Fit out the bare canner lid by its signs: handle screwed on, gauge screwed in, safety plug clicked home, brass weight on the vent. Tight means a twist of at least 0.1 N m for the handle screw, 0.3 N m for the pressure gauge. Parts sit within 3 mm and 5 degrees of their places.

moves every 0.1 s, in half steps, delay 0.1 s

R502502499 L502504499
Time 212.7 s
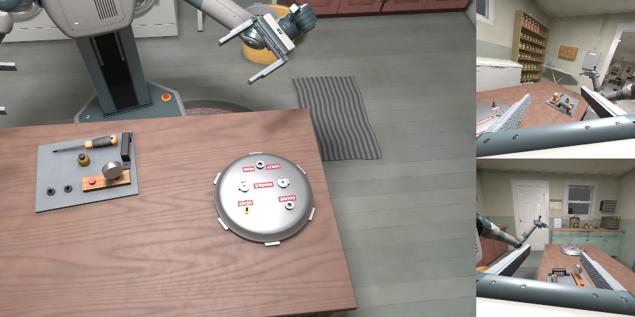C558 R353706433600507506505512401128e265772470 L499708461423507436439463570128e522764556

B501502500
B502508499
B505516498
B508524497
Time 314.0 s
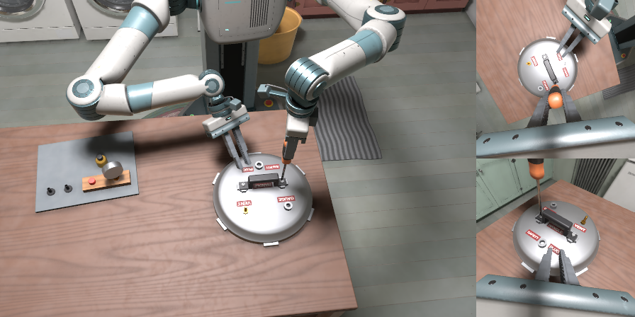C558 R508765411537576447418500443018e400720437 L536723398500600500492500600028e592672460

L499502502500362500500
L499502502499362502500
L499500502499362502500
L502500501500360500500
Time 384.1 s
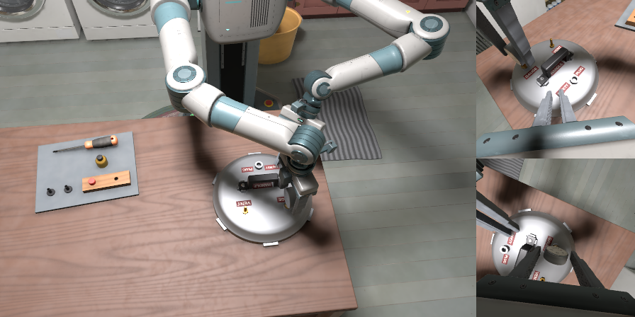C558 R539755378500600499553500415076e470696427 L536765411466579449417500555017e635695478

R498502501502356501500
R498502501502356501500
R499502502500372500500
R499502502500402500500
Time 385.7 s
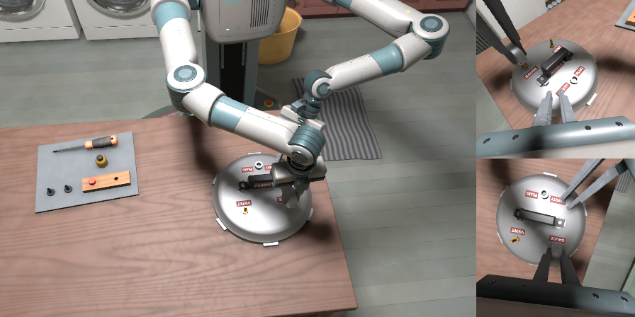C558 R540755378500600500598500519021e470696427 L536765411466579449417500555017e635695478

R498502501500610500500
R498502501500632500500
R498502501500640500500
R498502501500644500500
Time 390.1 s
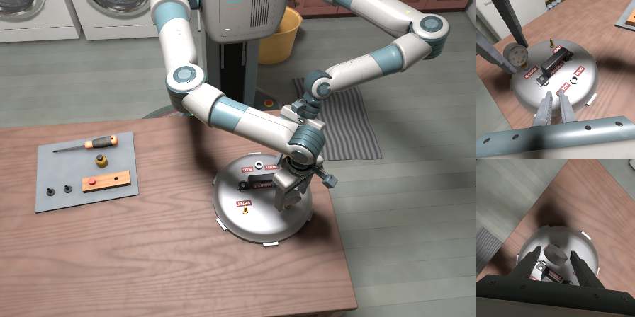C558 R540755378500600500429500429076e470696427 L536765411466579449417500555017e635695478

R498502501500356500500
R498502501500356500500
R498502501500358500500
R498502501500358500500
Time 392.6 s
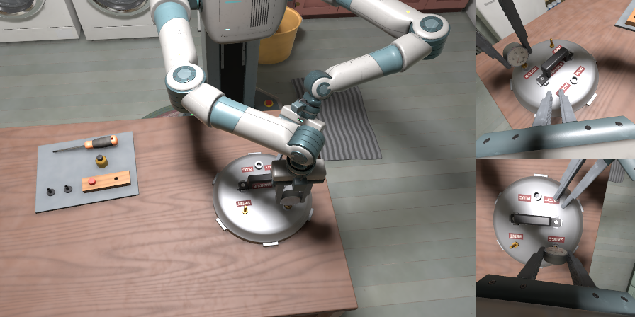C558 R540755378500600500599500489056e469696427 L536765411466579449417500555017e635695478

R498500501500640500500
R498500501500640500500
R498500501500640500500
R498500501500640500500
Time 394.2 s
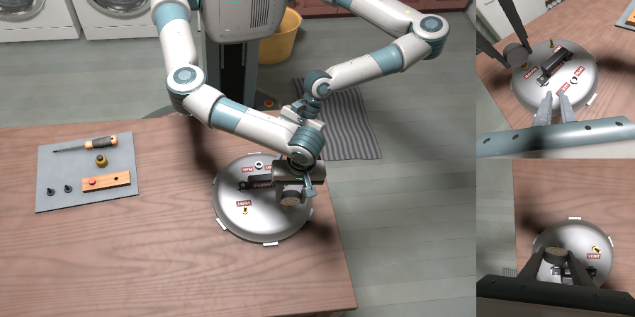C558 R539755378500600500402500519056e470697427 L536765411466579449417500555017e635695478

R499502502500640500500
R499500502500636500500
R499500502500616500500
R499500502500592500500
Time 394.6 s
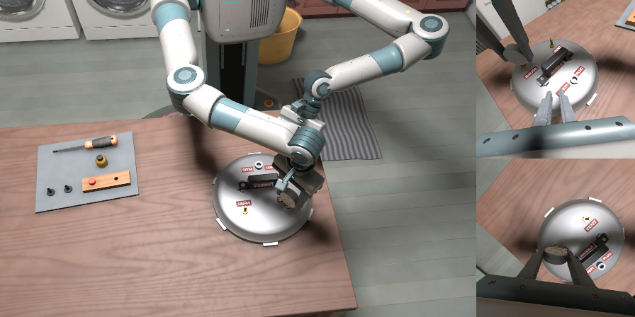C558 R539755378500600500445500583056e470697427 L536765411466579449417500555017e635695478

R499500502500570500500
R499500502500556500500
R499500502500538500500
hold
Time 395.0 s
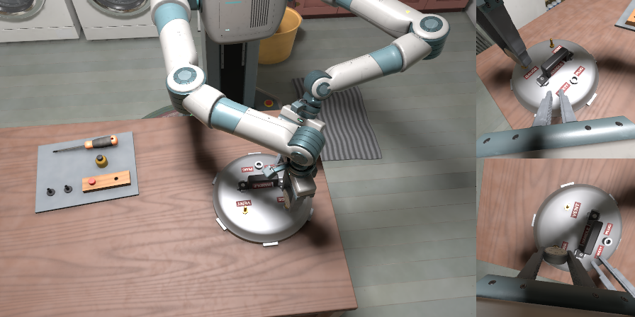C558 R539755378500600500481500598056e470697427 L536765411466579449417500555017e635695478

hold
hold
hold
R499500502500506500520
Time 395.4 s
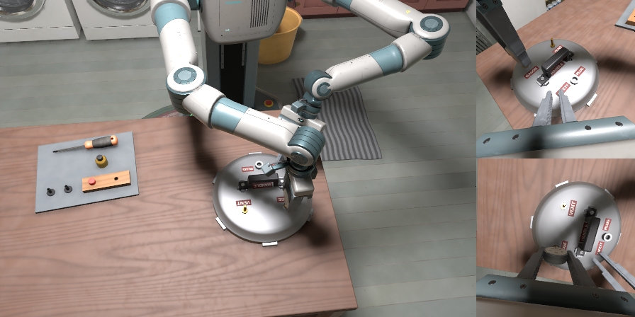C558 R539755378500600500485500599057e470697427 L536765411467579449417500555017e635695478

hold
hold
R498502501
hold
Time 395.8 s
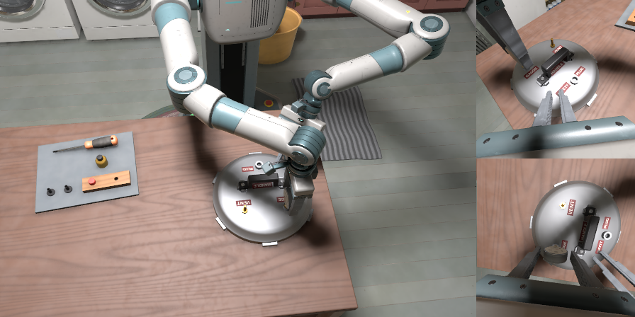C558 R540755378500600500487500599077e470697427 L536765411466579449417500555017e635695478

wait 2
R498478501 L502492509e499482502
R491454502498500499500 L507468514e508466510
R464436505494496498500 L518436526502498499500e517444523
R427436511490494497500 L534410536504494501500e527434538
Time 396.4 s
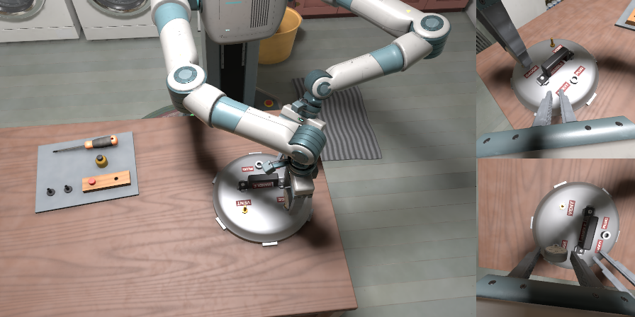C558 R539751378500600500487500599077e468694427 L537763412467580450417500555017e636691480

R391454514486490496500 L557412549508488500500e543432557
R370474515484488498460 L579426554513482499500e552440570
R361492514484488498500 L596440559515476500500e555450579
R361498516485488500500 L602446559516474500500
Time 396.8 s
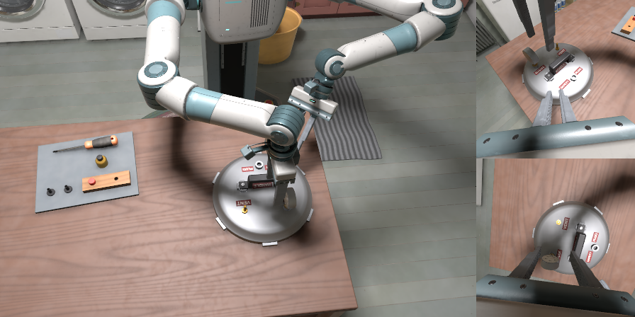C558 R522743380501600491481509598043e443691425 L547749420470582451413497549017e644680491

R358498518487486501500 L606448562516472500500
R358498520489486501500 L606448562517472498500
R358498520492486500500 L606448562515470498500e545470587
R358500518494488500500 L606448562515470498500e541472588
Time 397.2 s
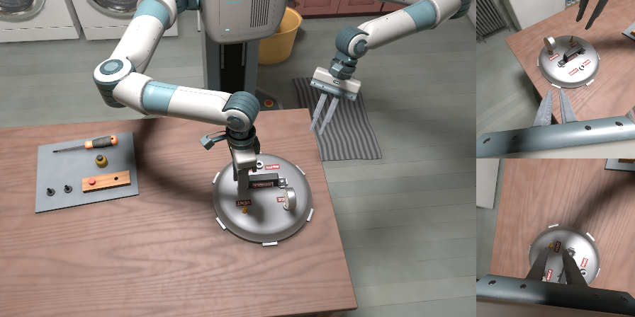C558 R499742382503599483474517595037e418693429 L565740430477586454406493534017e654675506

R358500518495488503500 L606448562515470498500e538476589
R360500520497488503500 L606448562515470498500e536482588
R360500520497488503500 L608448562513470497500e531488585
R360502520499488502500 L608446562513470497500e528492582
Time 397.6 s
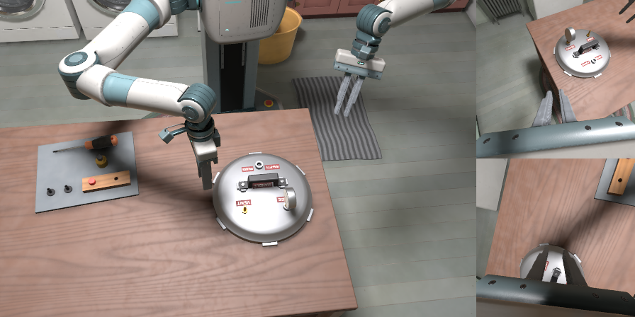C558 R478742385503598480468520593037e401694435 L580732438485589458402492519017e659673517

R359504522501488502500 L606446560512470495500e524492579
R359504522505486503500 L602448559512472495500
R359504524507486504500 L588458551509476496500
R359504522509488505500 L568468539507480498500
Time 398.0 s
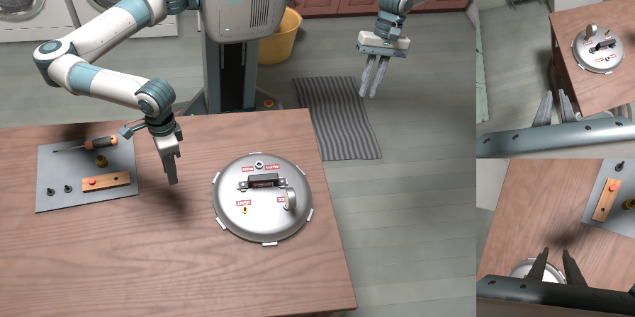C558 R455742388504598480461519590037e383696447 L598722448493592462400493502017e664672532

R359504524509488505500 L541482524
R359506524511488505500 L520492512
R359508524513488506500
R361514525517488505500
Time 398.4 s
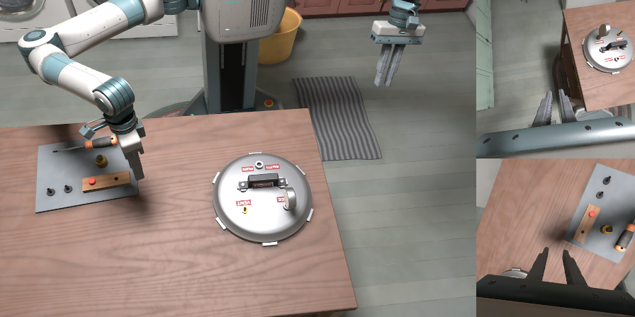C558 R428743392502599487453513587037e367698461 L606718453497593464400494493017e665673538

R365528526517488505500
R371548525515488504500
R387574521512490503500
R406592518510494503500e475516539
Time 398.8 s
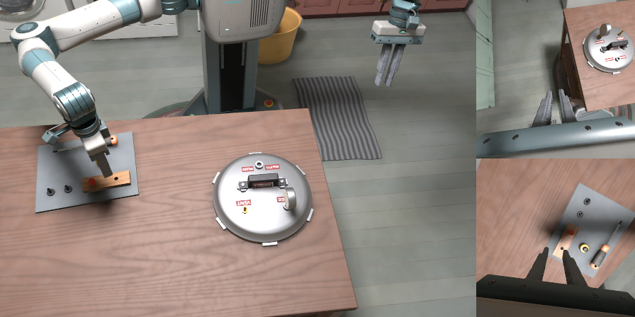C558 R406748396501600496447504585037e360700470 L607718453497593464400494493017e665673538

R434592513
R456578509
R480550505
R491524504
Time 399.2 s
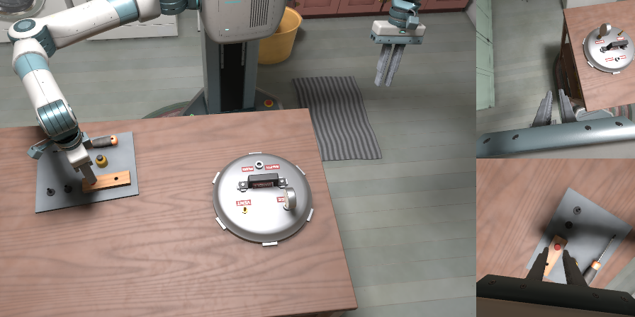C558 R395763398500600500445500584037e357703474 L606718453497593464400494493017e665673538

hold
hold
hold
hold
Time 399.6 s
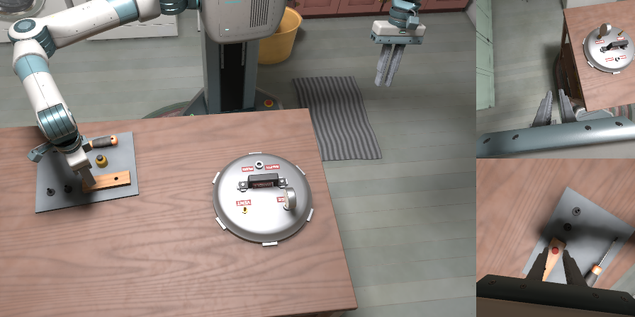C558 R394764398500600500445500584037e357703475 L606718453497593464400494493017e665673538

R501502502500498500500
R504502501
L499500502
R504500501
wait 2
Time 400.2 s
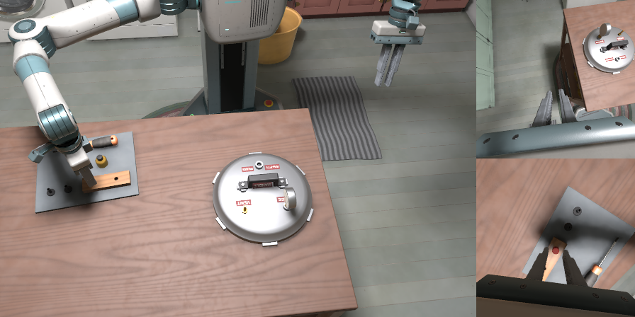C558 R395764398500600500444500583037e357703474 L606718453497593464400494493017e665673538

R501514502
R503528503
R503534505
R501530502
R501518502
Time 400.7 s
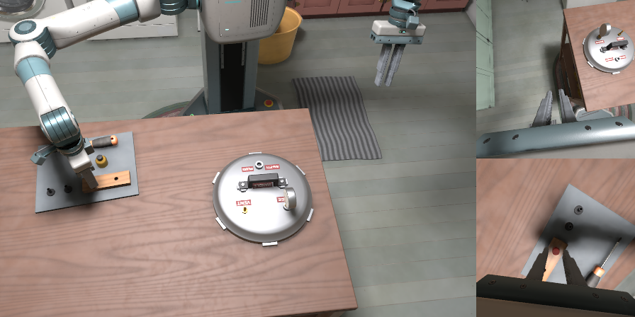C558 R395768398500600500444500583037e357704474 L606718453497593464400494493017e665673538

L501502502
hold
hold
R499500502500500500464
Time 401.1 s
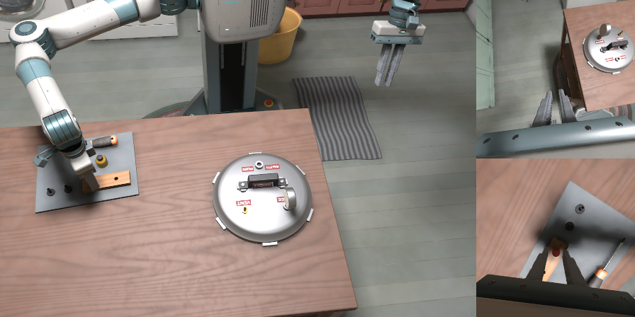C558 R395770398500600500444500583037e357705474 L606718453497593464400494493017e665673538

hold
hold
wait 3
R501478502
R506454502
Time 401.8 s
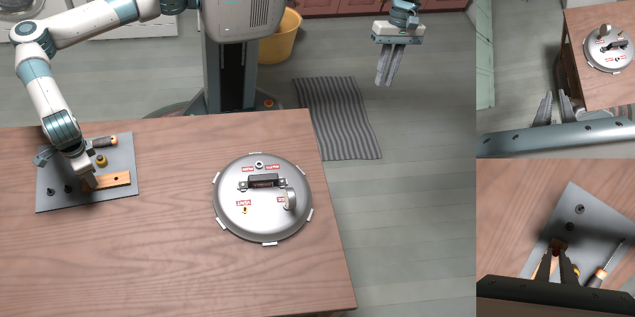C558 R395770398500600500444500583018e357705474 L606718453497593464400494493017e665673538

R524424504496492501500
R548412505494484500500
R577424506489472501500
R599450510487464501500
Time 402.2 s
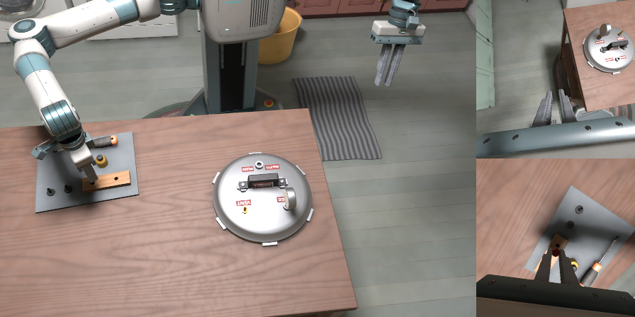C558 R400758398500600498440502580018e358702473 L606718453497593464400494493017e665673538

R613474512485458502500
R619488511485456502500e526494464
R623494513487456503500e532490457
R625496513489456503500
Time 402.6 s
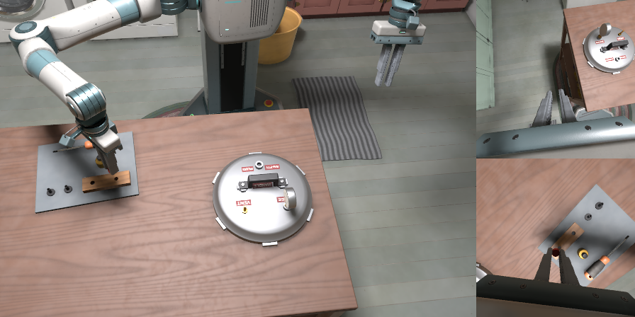C558 R418753400500599489423507563018e362701468 L606718453497593464400494493017e665673538

R625498513491456504500
R625498513490454506500
R626498515492454506500
R628500516496454507500
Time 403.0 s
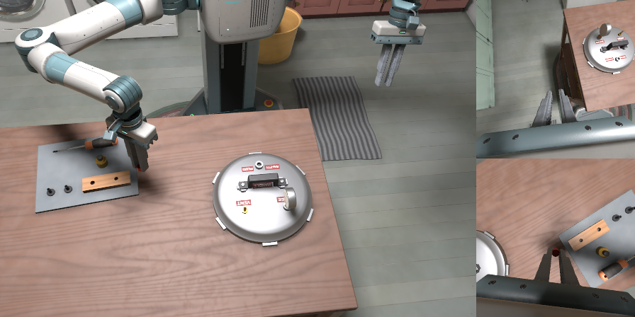C558 R439752401500599483409507541018e370700458 L607718453497593464400494493017e665673538

R628500518498454506500
R626502515500454506500e586490428
R626502517502454507500e592488429
R626502517504454507500e602484430
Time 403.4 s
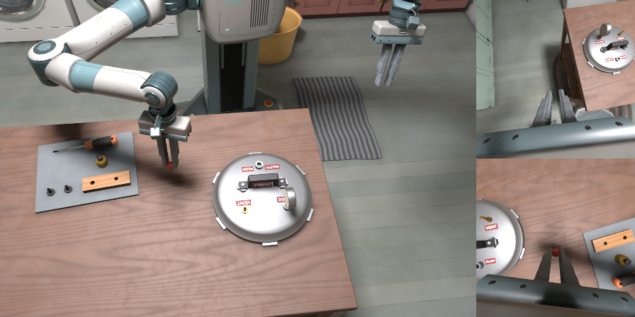C558 R458752403501598482402504518018e380700448 L607718453497593464400494493017e665673538

R625502519504454507500
R625504519507454506500
R623504519509454506500
R623506521511456505500
